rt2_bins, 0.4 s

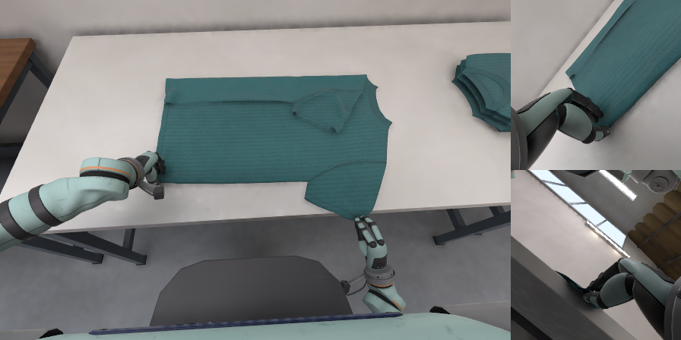R 269 -264 801, 98 18 -7, 7 1 100, 0, tips 13 29 105, 18 40 105, 3 37 104. L 404 224 813, 0 0 -100, -100 8 0, 16, tips 13 -24 104, 18 -53 105, 3 -53 105. Base. Head -3 56. Camera 112 -4 1372, 47 -3 -88, -5 -100 1

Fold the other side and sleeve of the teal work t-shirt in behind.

0 128 128 128 128 128 128 255 128 128 128 128 128 128 128 128 128 131 128 128 128 128 128 246 128 125 128 128 132 128 128 131 128 128 128 128 128 128
